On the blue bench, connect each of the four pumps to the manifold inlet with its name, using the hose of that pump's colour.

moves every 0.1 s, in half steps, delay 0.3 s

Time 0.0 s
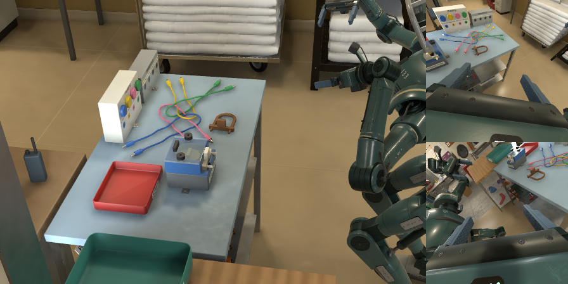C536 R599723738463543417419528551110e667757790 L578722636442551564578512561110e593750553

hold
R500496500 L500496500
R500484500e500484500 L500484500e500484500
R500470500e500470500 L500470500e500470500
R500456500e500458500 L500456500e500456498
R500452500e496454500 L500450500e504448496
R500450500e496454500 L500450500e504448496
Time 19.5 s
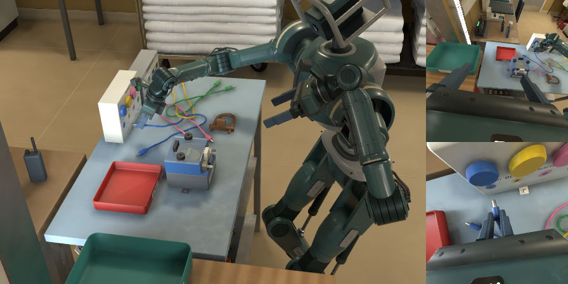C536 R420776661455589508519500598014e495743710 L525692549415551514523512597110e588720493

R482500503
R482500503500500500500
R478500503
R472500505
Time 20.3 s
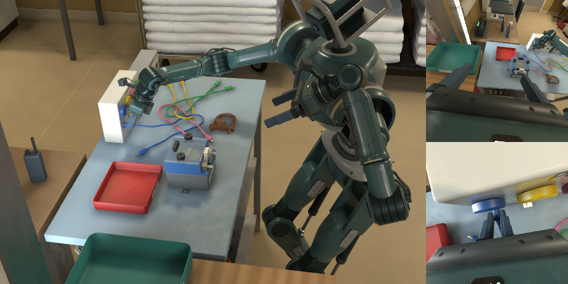C536 R413776663458590509520500598014e492741705 L526691549415550514523512597110e588720493

hold
R476500505
R488500503
R496500502
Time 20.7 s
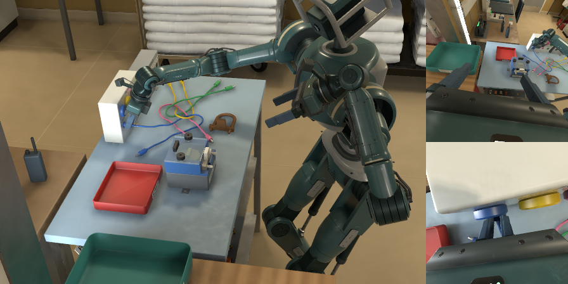C536 R411776663460591509520499598015e491740703 L526691549415550514523512597110e588720493

R502498500
R504498498
hold
hold
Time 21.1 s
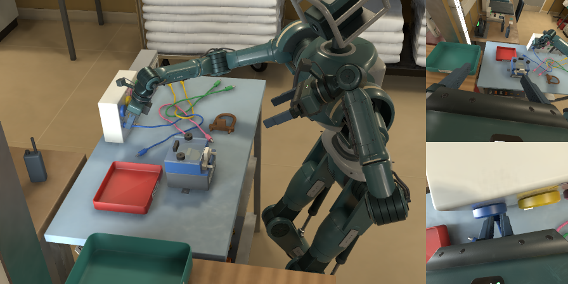C536 R411777663457590508519500598014e492741705 L525692549415551514523512597110e588720493

R502498500500500500500
hold
R502498500
hold
R500500500
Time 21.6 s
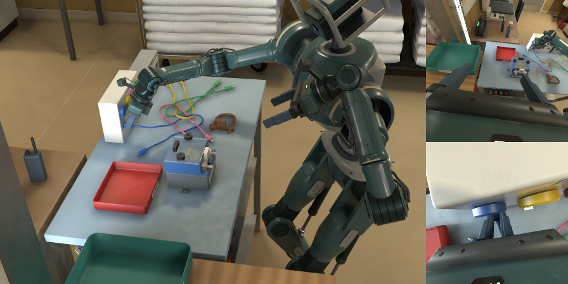C536 R411777663456589508519500598014e493741706 L525692549415551514523512597110e588720493

hold
hold
hold
R500500500500500500514
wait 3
R502500500
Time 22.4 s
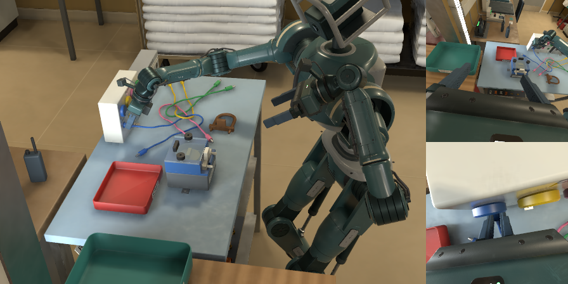C536 R411777663456589508519500598022e493741705 L525692549415551514523512597110e588720493

R512490499
R526476497
R542466492500488500500
R555464489500468500500
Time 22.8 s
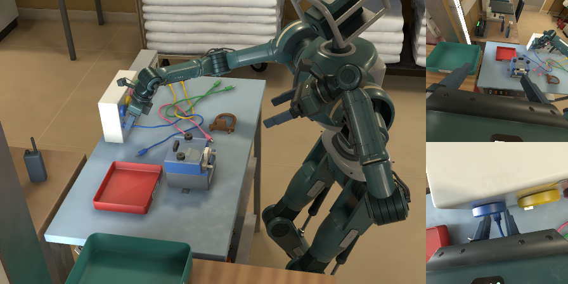C536 R412776663456589508519500598028e493741706 L525692549415551514523512597110e588720493

R559470487500446498500
R561476487500430496500
R559486487500422496500
R557490487500420496500
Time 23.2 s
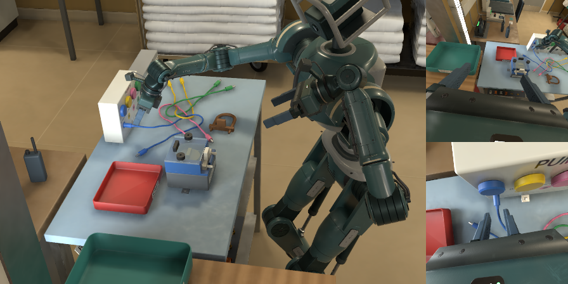C536 R423769660455589499498500600028e496740715 L525692549415551514523512597110e588720493

R555496489502418496500
R553498491502420498500
R552500493502420498500
R552502495502420498500
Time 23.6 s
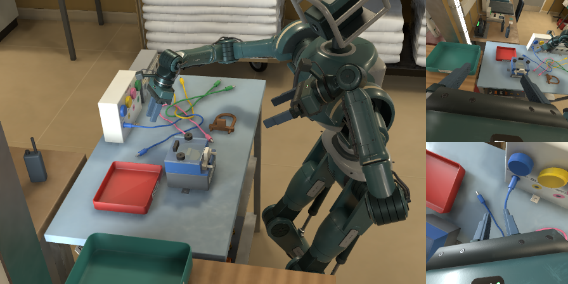C536 R435767658465591476444500583028e502739725 L525692549415551514523512597110e588720493

R554504495502420498500
R554506495502420498500
R554508497504420498500
R556510497504420500500
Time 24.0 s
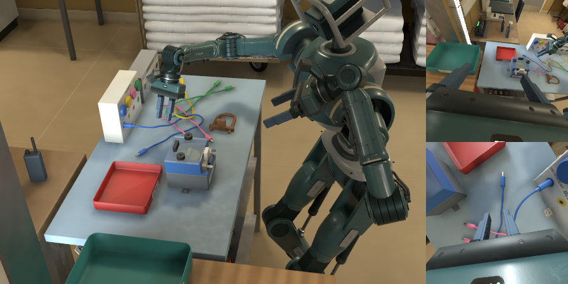C536 R446767656484592463407500538028e504737729 L525692549415551514523512597110e588720493

R556512497504422500500
R558518497504424500500
R550524494502434500500
R540530494502446500500
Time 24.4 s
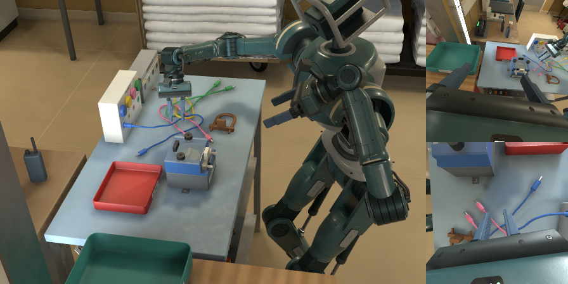C536 R458769656507593463402500481028e504738729 L525692549415551514523512597110e588720493

R526526493502464502500
R512520495500480502500
R504514496500492500500
R502508498
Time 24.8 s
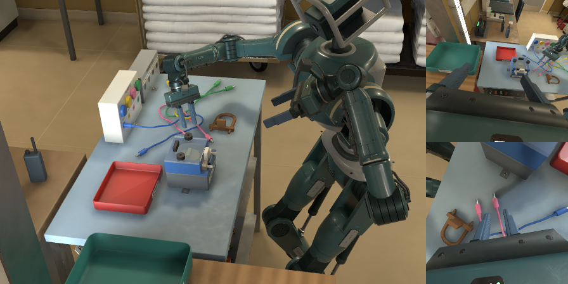C536 R467774654520593470417500444028e503740727 L525692549415551514523512597110e588720493

R500504498
hold
R500502500
hold
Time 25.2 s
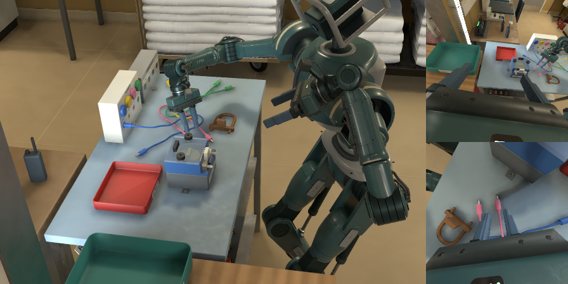C536 R467776654521593471419500441028e503740726 L525692549415551514523512597110e588720493

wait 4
R500500498
hold
hold
R500504498
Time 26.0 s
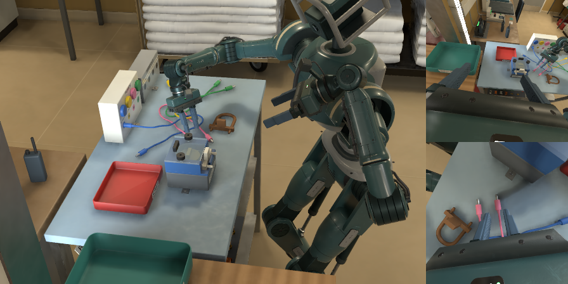C536 R467777654521593471419500441028e503740726 L525692549415551514523512597110e588720493

R504526492504506504500
R509548484508512506500
R511552483508510504500
R507544486
R504532492
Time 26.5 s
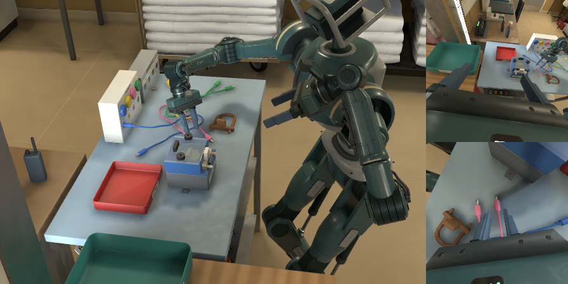C536 R468780652518594473418500443028e504742726 L525692549415551514523512597110e588720493

R502518496
R502508496
R502504498
hold
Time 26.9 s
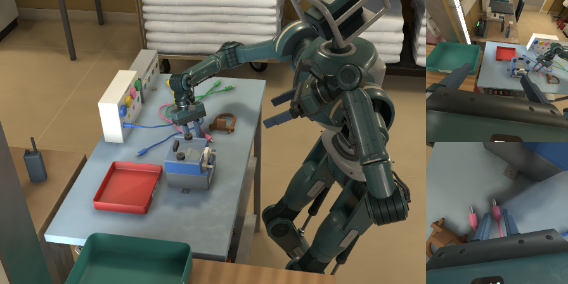C536 R469789650516595474416500446028e504745724 L525692549415551514523512597110e588720493

hold
R500500500
hold
R500500500500502500472
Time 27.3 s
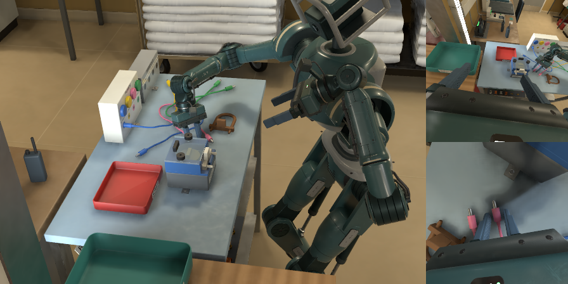C536 R470789649516595474416500446028e504745724 L525692549415551514523512597110e588720493

hold
hold
hold
R498498500
R498480502
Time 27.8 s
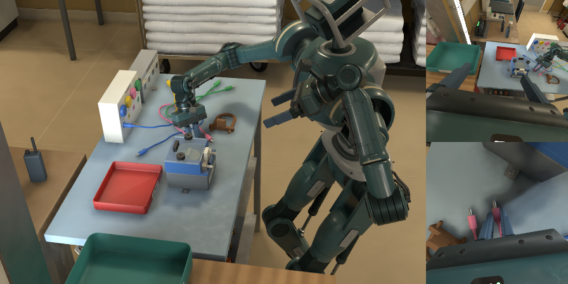C536 R470789649516595474415500447015e504745724 L525692549415551514523512597110e588720493

R496460504500502500500
R489442511500522500500
R481434517498546498500
R473440527496566498500
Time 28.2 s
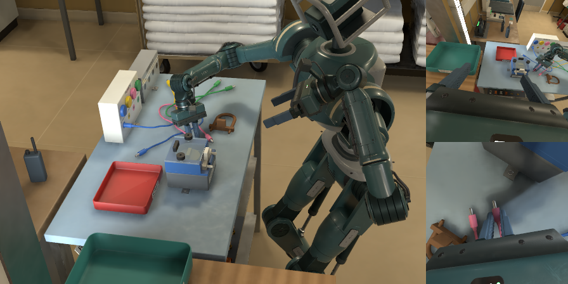C536 R469785650516595474415500447014e504744725 L525692549415551514523512597110e588720493

R464452534496576500500
R460466538494578500500
R456478542494578500500
R456490544496578500500
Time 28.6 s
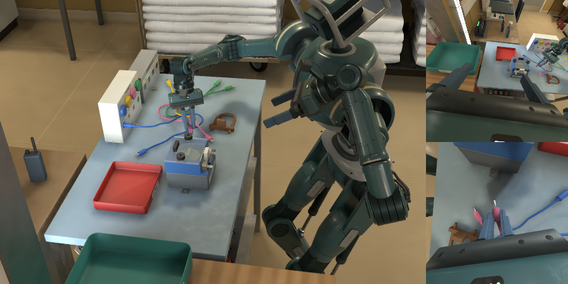C536 R464773655504595468401500488014e506739731 L525692549415551514523512597110e588720493

R456494544496580502500
R458498542496580502500
R458500544496580504500
R458500546498578504500
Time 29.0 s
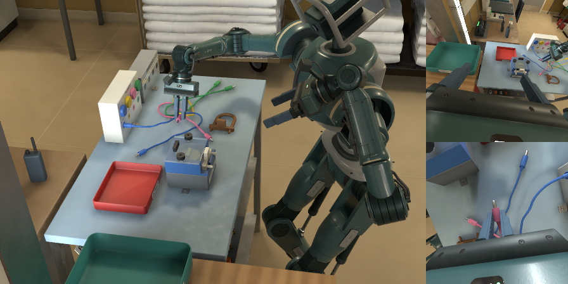C536 R454770664484593467410500544014e512736737 L525692549415551514523512597110e588720493

R458500548498578504500
R455504552498580504500
R451506552498580504500
R449512550500576504500
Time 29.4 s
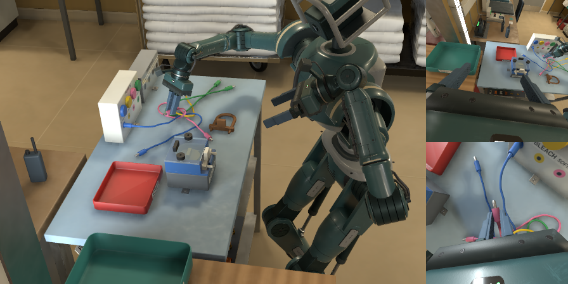C536 R446770674466592480449500586014e514735740 L525692549415551514523512597110e588720493

R448516547500570504500
R454518536500554504500
R463518524500536504500
R475516513502518502500
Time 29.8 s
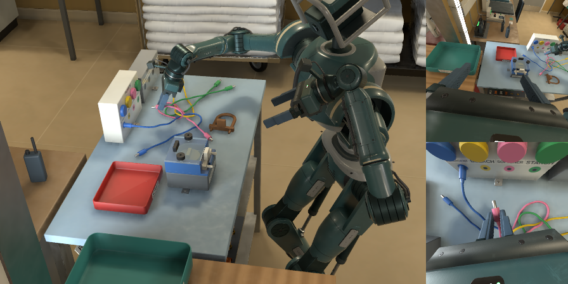C536 R435772685457590501502500600014e511737736 L525692549415551514523512597110e588720493

R486510505
R494506502
hold
R498502500
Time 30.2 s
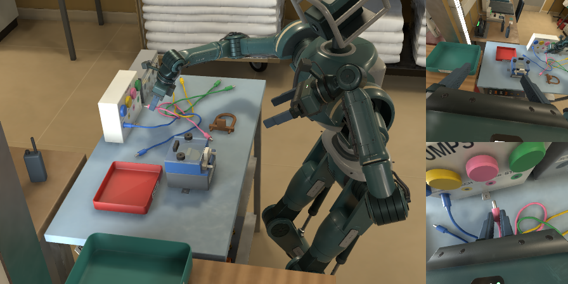C536 R429775688457590508519500598014e509740733 L525692549415551514523512597110e588720493

hold
hold
hold
hold
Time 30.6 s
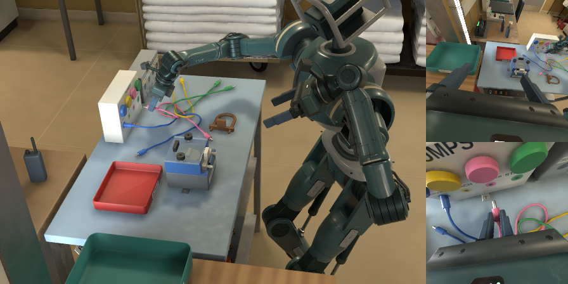C536 R429776688457590508519500598014e508740732 L525692549415551514523512597110e588720493

hold
R490502502498500494500
R478504505498500490500
R472506505498502490500
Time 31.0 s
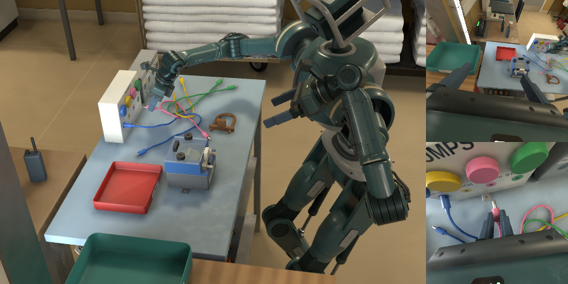C536 R429776688456590508519500598014e508740732 L525692549415551514523512597110e588720493

R472504505498502490500
R476502505
R478500505
R482500503
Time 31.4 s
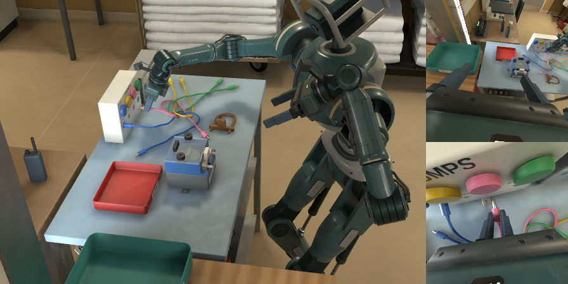C536 R424777689464593507520500598014e504740728 L525692549415551514523512597110e588720493

R484498503
R482498503
R480500503
R472502505
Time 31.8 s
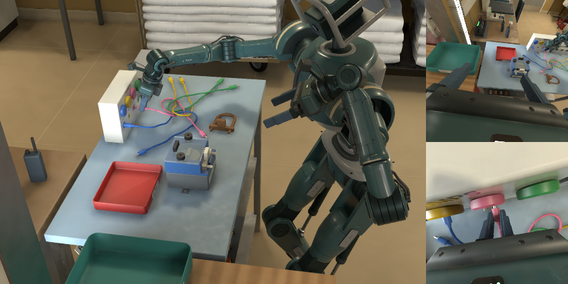C536 R420777690464593507520500598014e502739725 L525692549415551514523512597110e588720493

R466502506
R466502506
R460504508
R458504508
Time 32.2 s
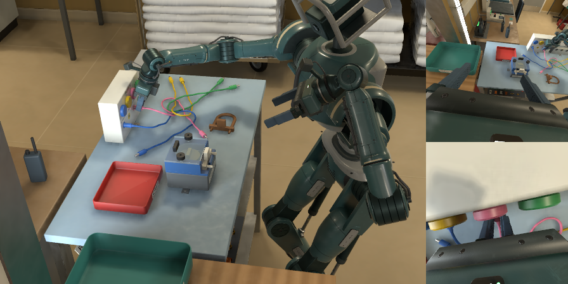C536 R418776690467594507520499598014e500739722 L526691549415550514523512597110e588720493

R462504508
R478502505
R490502504
R498500500
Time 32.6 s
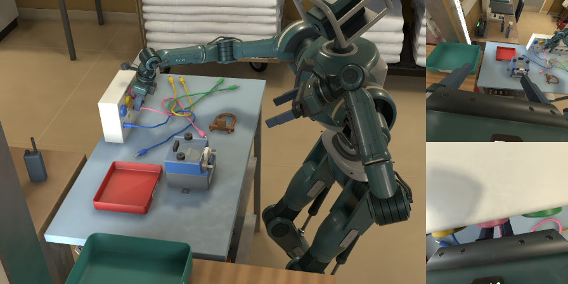C536 R416776690469595507520499598015e499738720 L526691549415550514523512597110e588720493

R504500498
R504500498
hold
hold
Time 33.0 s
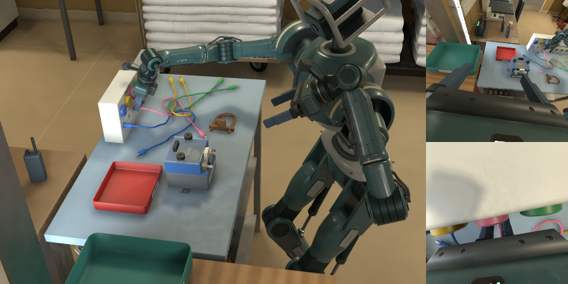C536 R416777690465594507520500598014e500739723 L525692549415551514523512597110e588720493

R502498500
hold
R502498500
hold
R502498500500500500514
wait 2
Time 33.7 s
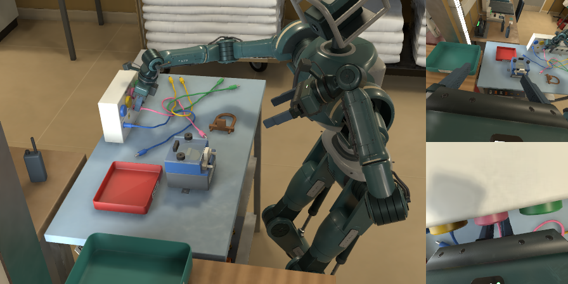C536 R416777690464593507520500598014e500739723 L525692549415551514523512597110e588720493

hold
R506496498
R520482495
R533468486500496500500
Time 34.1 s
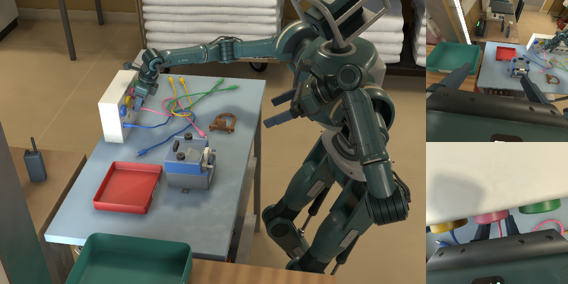C536 R416776690464593507520500598028e500739723 L525692549415551514523512597110e588720493

R542456470500486500500
R543456448500472500500
R536464422500454502500
R529478403500440502500
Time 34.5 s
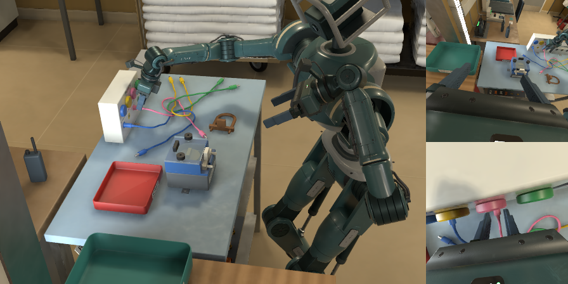C536 R421772688464593506517500598028e502737726 L525692549415551514523512597110e588720493

R521492391500430500500
R513502391498428500500
R507510394498434502500
R505520408498446502500
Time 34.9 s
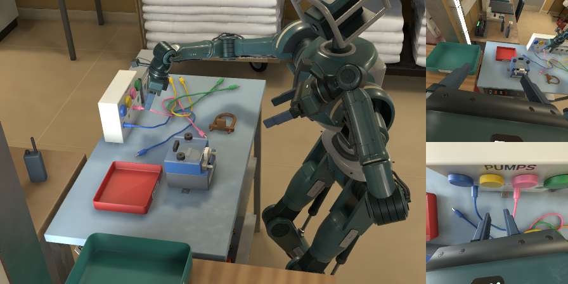C536 R428765671463593493482500598028e500737723 L525692549415551514523512597110e588720493

R499528434500462500500
R496530460500476500500
R495524480498488500500
R496516492
